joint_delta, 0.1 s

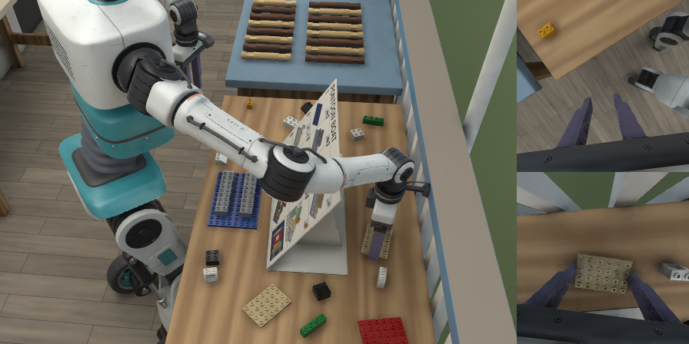R joints 61 67 -84 69 -93 67 -127, 449 -528 13, 0 0 -100, -77 -64 0, 95. L joints 87 51 -113 132 71 -73 23, 309 190 84, 0 0 -100, -87 -50 0, 39. Torso joints 391. Base. Camera -216 -1065 1067, 36 60 -71, 85 -53 -1

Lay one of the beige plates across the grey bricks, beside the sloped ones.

R506504502505499509501490 B500500500
